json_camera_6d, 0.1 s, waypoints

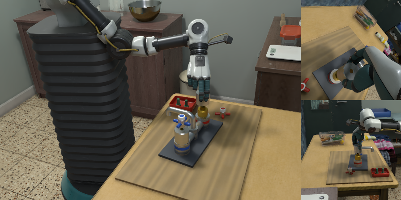R 187 -21 1073, 7 86 50, -10 51 -86, 41, tips 14 17 124, 23 73 126, 6 73 126, -10 42 56, -22 41 51. Base. Camera 682, -7 -86 -50
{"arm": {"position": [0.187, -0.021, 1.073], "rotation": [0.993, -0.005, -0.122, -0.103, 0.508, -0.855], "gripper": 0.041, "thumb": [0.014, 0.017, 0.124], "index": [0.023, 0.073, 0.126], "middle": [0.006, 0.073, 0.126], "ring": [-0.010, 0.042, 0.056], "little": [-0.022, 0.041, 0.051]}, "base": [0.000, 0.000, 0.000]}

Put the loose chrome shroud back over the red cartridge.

{"arm": {"position": [0.188, -0.009, 1.080], "rotation": [0.992, -0.003, -0.126, -0.107, 0.510, -0.853], "gripper": 0.027, "thumb": [0.016, 0.033, 0.122], "index": [0.023, 0.066, 0.124], "middle": [0.007, 0.066, 0.123], "ring": [-0.009, 0.041, 0.057], "little": [-0.021, 0.040, 0.052]}, "base": [0.000, 0.000, 0.000]}
